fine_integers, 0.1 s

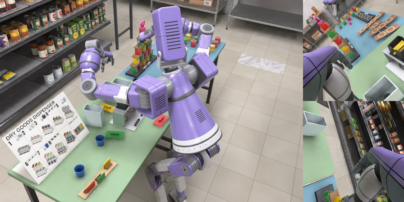R 587 -241 310, 31 -22 -92, 57 82 0, 38, tips 15 10 125, 15 83 126, 6 44 74, -10 40 66. L 576 76 272, 5 1 -100, -24 97 0, 57, tips 15 2 124, 15 -95 125, 7 -44 74, -10 -40 66. Base. Camera -728 929 1248, 56 -54 -63, -68 -74 3
58668,-24149,31013,8274,26353,-1628,3844,1537,993,12459,1516,8306,12571,630,4369,7395,-1011,4004,6599,57566,7602,27207,-3788,30638,43,5666,1498,205,12428,1514,-9538,12538,650,-4384,7382,-1026,-4013,6600,0,0,0

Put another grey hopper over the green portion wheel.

58679,-24141,31007,8274,26354,-1629,3834,1453,951,12460,1511,8324,12571,632,4370,7405,-1009,4015,6521,57272,7118,21607,-5542,32077,-347,5707,1514,218,12420,1519,-9557,12535,652,-4416,7319,-1026,-4012,6610,-2,1,1
